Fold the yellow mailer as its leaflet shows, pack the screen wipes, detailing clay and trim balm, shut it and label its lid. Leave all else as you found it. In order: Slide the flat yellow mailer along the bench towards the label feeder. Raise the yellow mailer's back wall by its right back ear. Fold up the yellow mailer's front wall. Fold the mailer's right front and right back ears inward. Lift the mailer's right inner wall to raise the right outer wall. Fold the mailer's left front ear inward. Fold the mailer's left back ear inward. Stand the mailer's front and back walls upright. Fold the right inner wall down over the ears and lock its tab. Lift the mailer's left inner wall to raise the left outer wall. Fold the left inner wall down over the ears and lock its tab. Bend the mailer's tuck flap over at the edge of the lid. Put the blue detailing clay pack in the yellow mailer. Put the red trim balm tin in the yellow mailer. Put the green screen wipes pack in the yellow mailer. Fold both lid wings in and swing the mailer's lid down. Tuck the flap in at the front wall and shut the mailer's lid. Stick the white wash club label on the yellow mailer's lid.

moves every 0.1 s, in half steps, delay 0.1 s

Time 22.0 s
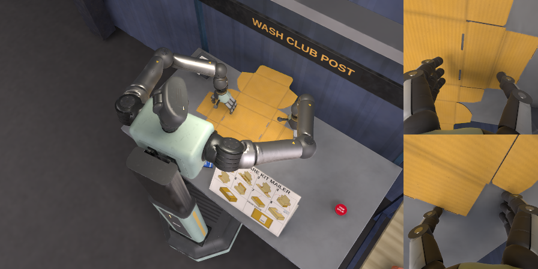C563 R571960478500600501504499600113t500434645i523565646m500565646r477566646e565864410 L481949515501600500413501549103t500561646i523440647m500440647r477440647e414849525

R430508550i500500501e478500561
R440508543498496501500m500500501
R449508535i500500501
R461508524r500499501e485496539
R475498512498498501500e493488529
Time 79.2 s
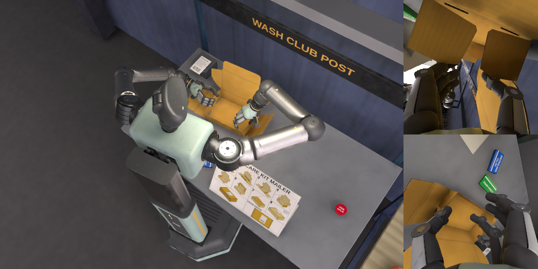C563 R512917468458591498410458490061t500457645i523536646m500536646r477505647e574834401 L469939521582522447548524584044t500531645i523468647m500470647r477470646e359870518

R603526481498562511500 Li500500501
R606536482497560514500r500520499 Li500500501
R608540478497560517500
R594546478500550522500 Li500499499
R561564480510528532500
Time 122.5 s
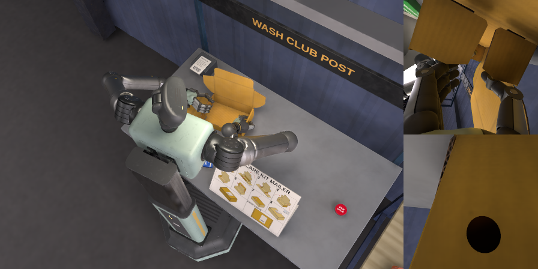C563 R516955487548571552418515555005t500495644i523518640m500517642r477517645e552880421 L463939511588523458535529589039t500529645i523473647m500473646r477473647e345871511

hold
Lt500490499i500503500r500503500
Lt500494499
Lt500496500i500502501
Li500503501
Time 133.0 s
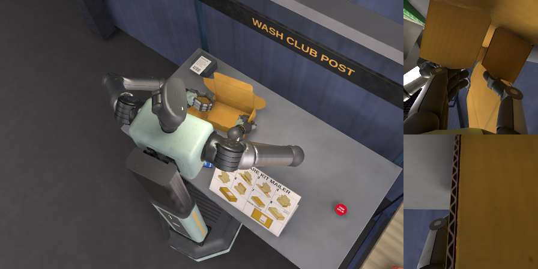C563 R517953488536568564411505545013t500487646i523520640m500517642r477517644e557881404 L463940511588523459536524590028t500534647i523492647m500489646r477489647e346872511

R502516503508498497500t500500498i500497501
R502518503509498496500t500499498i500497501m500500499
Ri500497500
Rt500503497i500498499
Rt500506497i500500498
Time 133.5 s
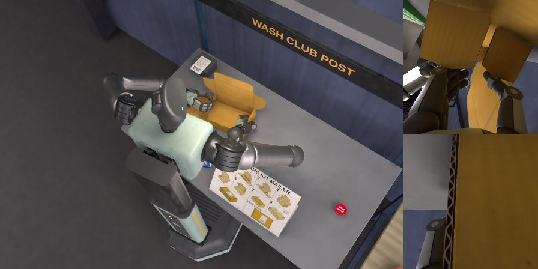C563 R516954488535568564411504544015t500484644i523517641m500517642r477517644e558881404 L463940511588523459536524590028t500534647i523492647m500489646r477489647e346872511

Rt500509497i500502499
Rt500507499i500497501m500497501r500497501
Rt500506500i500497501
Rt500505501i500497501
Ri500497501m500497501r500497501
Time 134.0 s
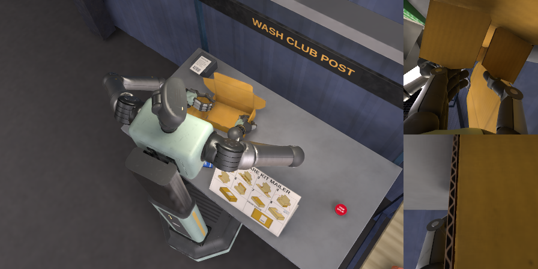C563 R516954488536568564411504545012t500485645i523517641m500515643r477515645e557881404 L463940511588523459536524590028t500534647i523492647m500489646r477489647e346872511

Rt500506500i500497501m500497501r500497501
Rt500507499
hold
hold
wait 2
Rt500501496i500495501m500495501r500496500
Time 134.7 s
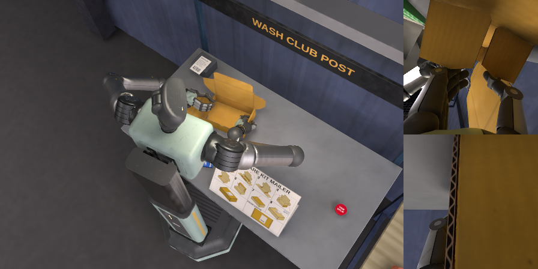C563 R516954488536568564411504545009t500486646i523515643m500513644r477512646e557881404 L463940511588523459536524590028t500534647i523492647m500489646r477489647e346872511

Rt500498497
Rt500496497i500495501m500495501
R506518501509500496500t500499497i500495501m500495501r500495500
Rt500504497i500495501m500495501r500494500
Rt500509497i500495501m500495501r500494500
Rt500502501i500498501m500498500r500498498
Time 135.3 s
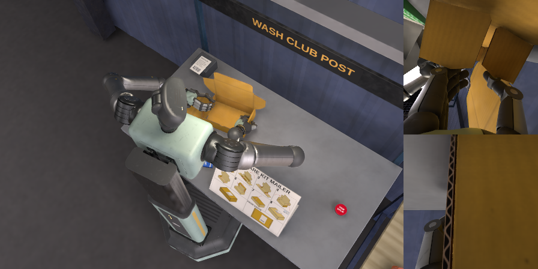C563 R516954488534568565410503544009t500483643i523512646m500510647r477508647e558881403 L463940511588523459536524590028t500534647i523492647m500489646r477489647e346872511

R508518502t500505503i500490496m500492496r500498498
Rt500506503r500499498
Rr500497497
Rt500509501r500496497
Rt500511498r500494497
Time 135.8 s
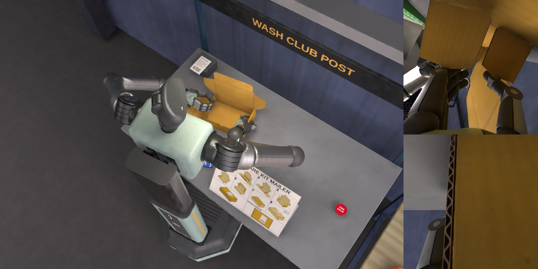C563 R516954488534568565410503544007t500483648i523510646m500508646r477507645e558881403 L463940511588523459536524590028t500534647i523492647m500489646r477489647e346872511

Rt500512495r500491495
hold
Rt500500497r500495498
Rt500498497r500492496
Rt500496497r500489495
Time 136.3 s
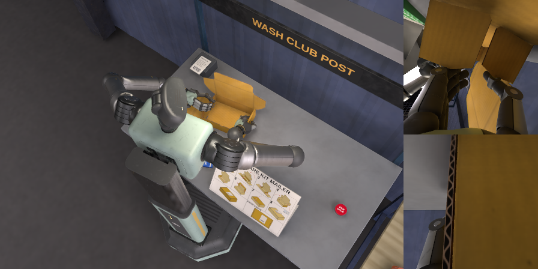C563 R516954488535568565410503544007t500482647i523508645m500507646r477506644e558881404 L463940511588523459536524590028t500534647i523492647m500489646r477489647e346872511

Rt500499496r500489494
Rt500503495m500494497r500489494
Rt500508496r500489494
Rt500512499i500494497m500494497
Rt500508502i500493497
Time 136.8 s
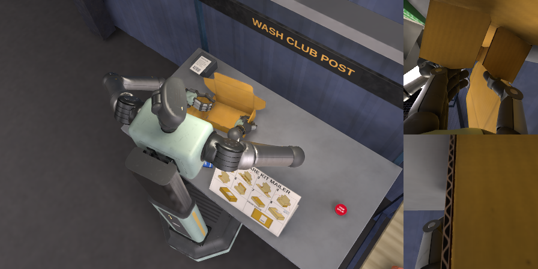C563 R515954488534568565410503544006t500482643i523507644m500506645r477504644e558881403 L463940512588523459536524590028t500534647i523492647m500489646r477489647e346872511

hold
Rt500507500m500494497
hold
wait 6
R509520503509502496500
R508520504511502498500
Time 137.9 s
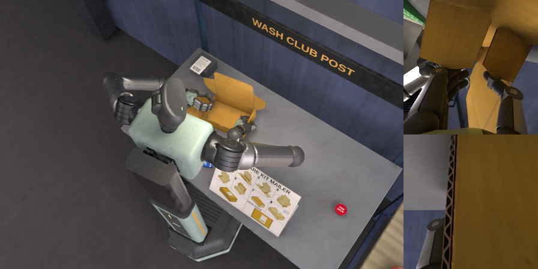C563 R516954488534568565410503544005t500482646i523506644m500505645r477504644e558881403 L463940512588523459536524590028t500534647i523492647m500489646r477489647e346872511

R508522504
hold
R508522504509502496500
hold
hold
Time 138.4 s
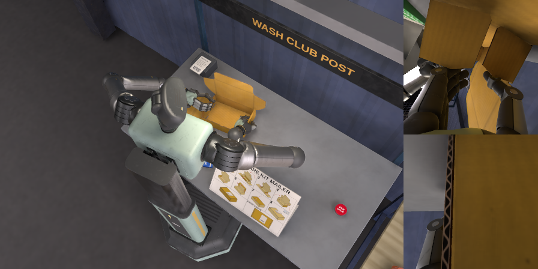C563 R515954488533568565410501544005t500482647i523506644m500505645r477504644e558881402 L463940511588523459536524590028t500534647i523492647m500489646r477489647e346872511

Ri500505502m500505502r500507503
Ri500508502m500508502r500511504
Ri500510503m500510503r500512504
Ri500509502m500508502r500508503
R505522504i500501500m500500501r500499500
Ri500496499m500496499r500495499
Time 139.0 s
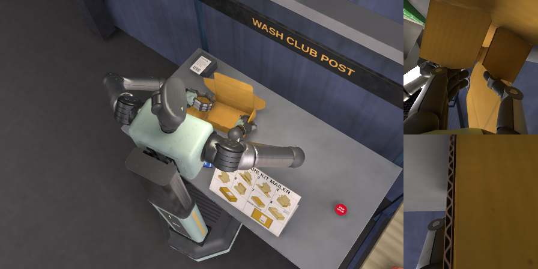C563 R516954488534568565411502546013t500484646i523516647m500514648r477515648e558881403 L463940511588523459536524590028t500534647i523492647m500489646r477489647e346872511

Ri500494498m500494498
Ri500495499
Rr500498499
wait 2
Ri500505499m500507500r500507500
hold
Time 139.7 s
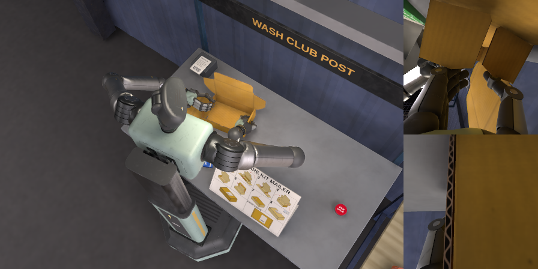C563 R516954488534568565411501546008t500484646i523510645m500510646r477510646e558881403 L463940511588523459536524590028t500534647i523492647m500489646r477489647e346872511

Ri500505499m500506501
Ri500505500
hold
Ri500502501
hold
hold
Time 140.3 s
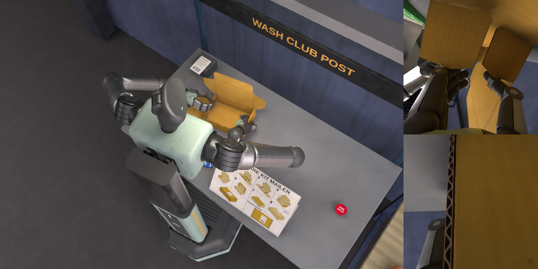C563 R516954488534568565411502546014t500484646i523517645m500516647r477516646e558881403 L463940511588523459536524590028t500534647i523492647m500489646r477489647e346872511

hold
R501518502
R501514502508498497500
R501510502
R501506502505498497500
R498502501503498498500
R498500501
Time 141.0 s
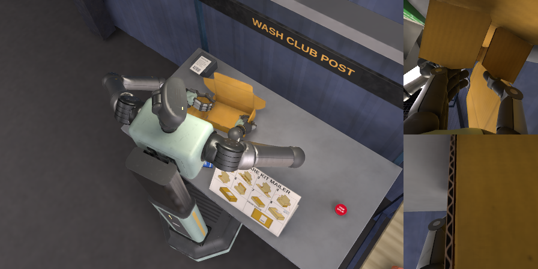C563 R516954488534569564411502545014t500485646i523517645m500516647r477516646e558881402 L463940512588523459536524590028t500534647i523492647m500489646r477489647e345872511

R498496501
R498494501
Ri500499500
Ri500498499
Ri500497499
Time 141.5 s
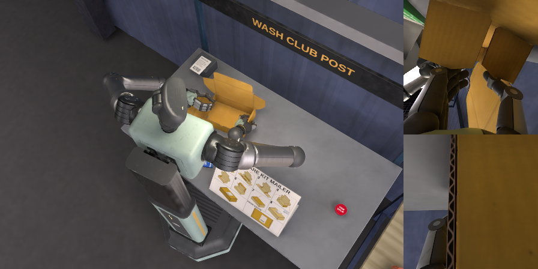C563 R516953488534568565411501545014t500485646i523518646m500516647r477516646e558881403 L463940511588523459536524590027t500534647i523492647m500489646r477489647e345871511

Ri500496498
Ri500495498e503494505
Re509482520
Re513468537
Re517454554
R499500498500498500500e521438570
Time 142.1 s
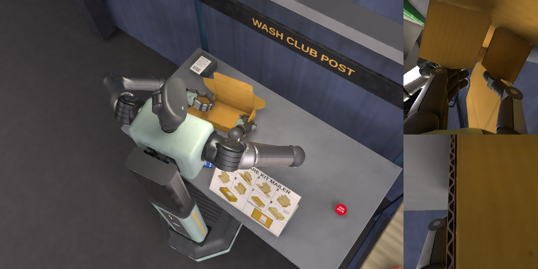C563 R516953488534568565411501545014t500484646i523515644m500516647r477516646e558881403 L463940511588523459536524590027t500534647i523492647m500489646r477489647e345871511

Re524422590 Le508500504
R504498502e512440564
Ri500503502e507456546
Ri500505502 Lt500503501
Ri500506503 Lt500504501
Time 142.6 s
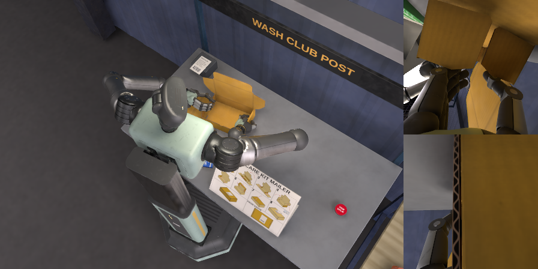C563 R516953488534567566410501544013t500485646i523516645m500516647r477516646e561867418 L463940512588523459536524590027t500534647i523492647m500489646r477489647e346871511

hold
Ri500501501 Lt500503501
Ri500497499m500500499
Rt500503499i500497499
R499494498496502508500t500501500i500499500m500499500
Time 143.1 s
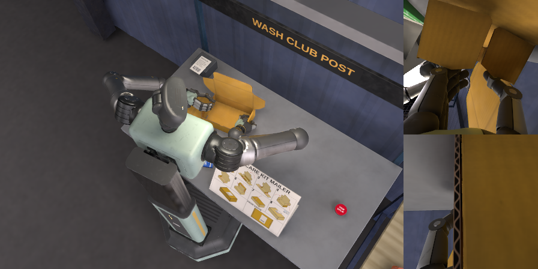C563 R516953488534568566410501544013t500486646i523520647m500517646r477516646e562867418 L463940512588523459536524590028t500534648i523492647m500489646r477489647e346871511

R501488497492502517500t500499500i500501500m500500501e522518401
R504484495491500518500i500502501m500501501r500501500e517516399
R504486495490498517500t500499500i500502500m500501500r500502500
R501488494486496515500t500499500i500503500m500501500
R502490496486496515500t500497500i500504500m500503500r500504500
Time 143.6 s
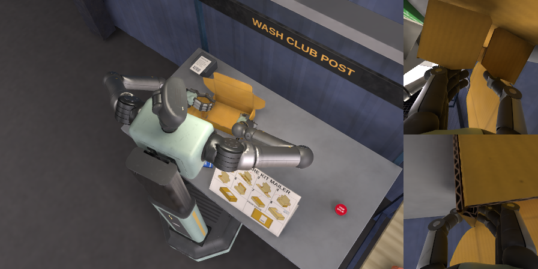C563 R516950487523578559411492545017t500484646i523522647m500519647r477518646e564873396 L463940512588523459536524590028t500534648i523492647m500489646r477489647e346871511

R501488497484496516500t500492499i500506499m500506499r500507500
R498486497481494518500t500489499i500508499m500510499r500510500e497500521
R495484496477494523500t500487499i500510499m500511499r500512500e502490535
R492482498474494525500t500487499i500511500m500511500r500512500
R487480499475494527500t500487499i500511500m500511500r500512500
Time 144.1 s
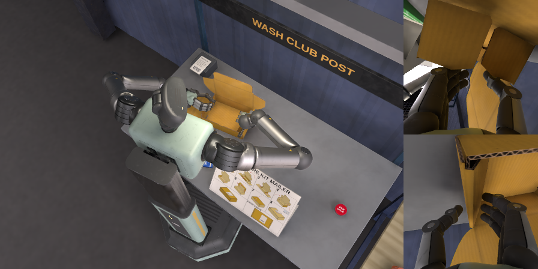C563 R515946486504590544411483543041t500472645i523533647m500530647r477530647e564872400 L463940511588523459536524590028t500534648i523492647m500489646r477489647e346871511

R487482499475494527500t500487500i500511500m500511500r500512500e507474539
R487484499476494526500t500487500i500512500m500512500r500512500e506474537
R489486498480494523500t500487500i500512500m500512500r500513500
R489488498483496518500t500487500i500512500m500512500r500513500
R492490498487498513500t500487500i500512500m500512500r500512500
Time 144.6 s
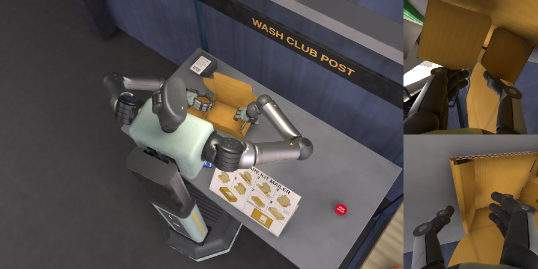C563 R511942486481595525414472543074t500455645i523550647m500547647r477548647e565868407 L463940512588523459536524590028t500534648i523492647m500489646r477489647e346871511

R496494501490498507500t500487500i500512500m500512500r500512500e502486521
R503496498492498503500t500487500i500512500m500512500r500512500
R511496495t500488500i500511500m500511500r500511500e506480506
R518498490496500501500m500507500r500507500
R523498487494500499500i500502499m500502499r500502499
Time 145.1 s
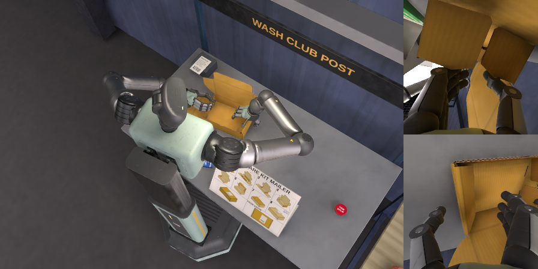C563 R513941485478596519415471544107t500438646i523567647m500563647r477564647e566863409 L463940512588523459536524590028t500534648i523492647m500489646r477489647e346871511

R522500485495500496500t500497499
R521498488496500493500i500497500r500498500e507482503
R513498494r500499500
Ri500497500
Rt500499500
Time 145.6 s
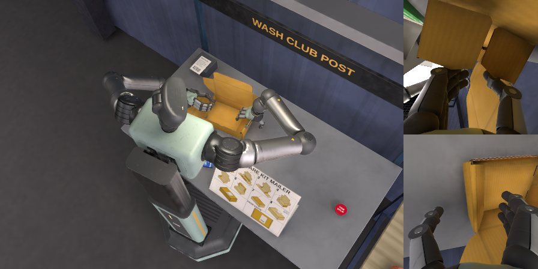C563 R517941482480597515414475545109t500436645i523564647m500563646r477563647e567861409 L463940512588523459536524590028t500534648i523492647m500489646r477489647e346871511

hold
hold
hold
hold
R498500501
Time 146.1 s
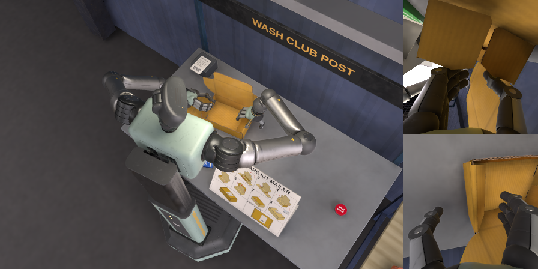C563 R517941482480597515414475545110t500435645i523563647m500563646r477563647e567861409 L463940512588523459536524590028t500534648i523492647m500489646r477489647e346871511

hold
hold
hold
R520506491497500502500
R539512483492498503500
